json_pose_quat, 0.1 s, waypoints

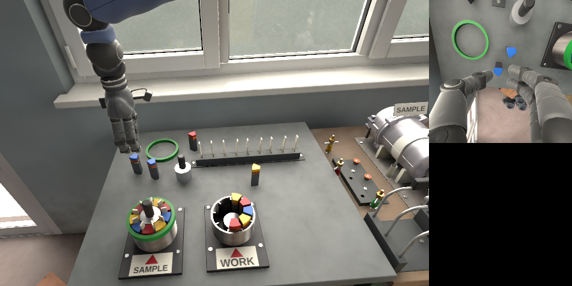R 911 26 135, -1 0 -100, -91 42 1, 30, tips 0 -27 176, 15 26 178, -15 26 178. Base. Camera 281 110 593, 67 -39 -63, -53 -85 -4
{"arm": {"position": [0.911, 0.026, 0.135], "rotation": [0.003, 0.539, -0.842, -0.003], "gripper": 0.030, "thumb": [0.000, -0.027, 0.176], "index": [0.015, 0.026, 0.178], "middle": [-0.015, 0.026, 0.178]}, "base": [0.000, 0.000, 0.000]}

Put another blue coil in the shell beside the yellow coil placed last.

{"arm": {"position": [0.921, 0.032, 0.128], "rotation": [0.001, 0.500, -0.866, 0.001], "gripper": 0.031}}
